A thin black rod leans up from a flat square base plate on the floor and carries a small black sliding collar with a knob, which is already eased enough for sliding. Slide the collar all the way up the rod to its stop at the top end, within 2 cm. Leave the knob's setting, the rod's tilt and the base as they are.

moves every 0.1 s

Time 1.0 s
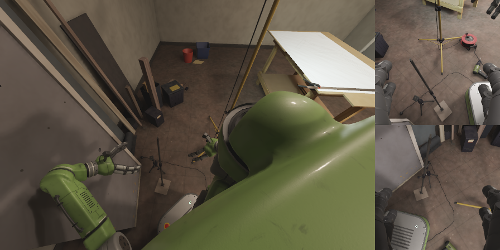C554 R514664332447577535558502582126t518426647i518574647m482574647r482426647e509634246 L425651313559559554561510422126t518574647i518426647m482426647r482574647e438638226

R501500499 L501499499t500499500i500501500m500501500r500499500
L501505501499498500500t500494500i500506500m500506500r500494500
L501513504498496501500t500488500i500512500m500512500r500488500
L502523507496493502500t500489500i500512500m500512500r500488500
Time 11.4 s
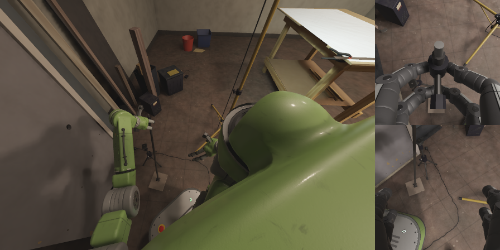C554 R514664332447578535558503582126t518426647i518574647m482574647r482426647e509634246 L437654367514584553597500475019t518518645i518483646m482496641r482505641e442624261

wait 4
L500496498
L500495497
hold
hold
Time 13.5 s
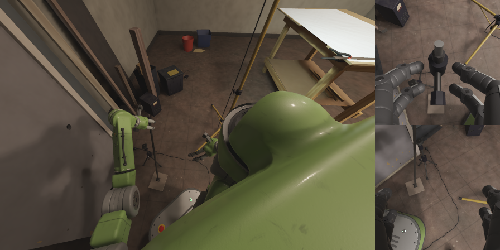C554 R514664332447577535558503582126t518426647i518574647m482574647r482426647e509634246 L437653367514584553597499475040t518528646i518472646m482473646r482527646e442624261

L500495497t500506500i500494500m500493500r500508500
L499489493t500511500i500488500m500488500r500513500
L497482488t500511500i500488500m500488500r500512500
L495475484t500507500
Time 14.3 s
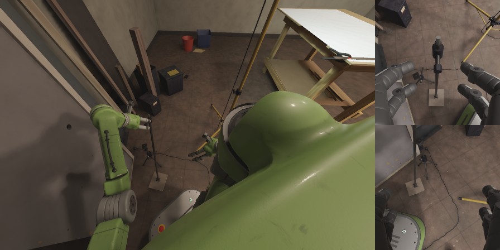C554 R514664332447577535558503582126t518426647i518574647m482574647r482426647e509634246 L434635355514583554597500475065t518541646i518459646m482459646r482540646e440622257

L497479487
L498485491
L498491494
L499496497
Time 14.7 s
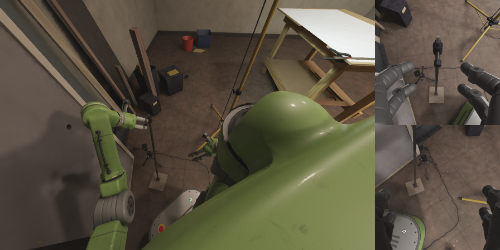C554 R514664332447577535558503582126t518426647i518574647m482574647r482426647e509634246 L433629352514583553597499475065t518541646i518459646m482459646r482540646e440620257

hold
hold
hold
hold
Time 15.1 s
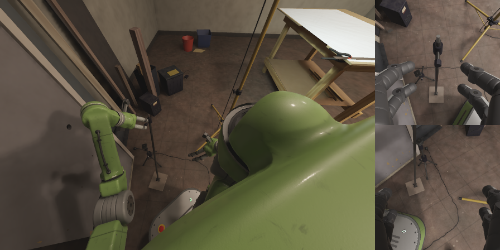C554 R514664332447578535558503582126t518426647i518574647m482574647r482426647e509634246 L433629352514584553597499475065t518541646i518459646m482459646r482540646e440620257

L501500499
hold
hold
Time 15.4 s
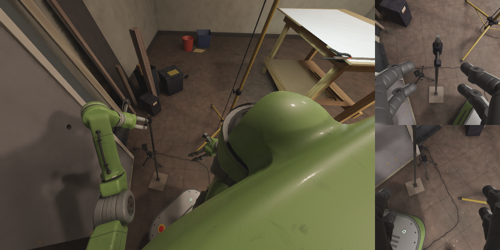C554 R514664332447578535558503582126t518426647i518574647m482574647r482426647e509634246 L433629352514584553597499475065t518541646i518459646m482459646r482540646e440620257

hold
hold
hold
hold
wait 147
done
